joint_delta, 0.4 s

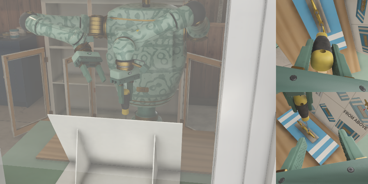R joints 114 65 -112 139 -135 47 -161, 435 -142 292, 55 52 -65, 79 -58 20, 60. L joints 118 1 -121 79 143 -79 144, 483 -15 233, 0 0 -100, 82 -57 0, 33. Torso joints 374. Base. Camera 1629 221 681, -93 -15 -34, -16 99 0

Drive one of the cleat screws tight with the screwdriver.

R500499500499500500500500 L465516541503459469340490
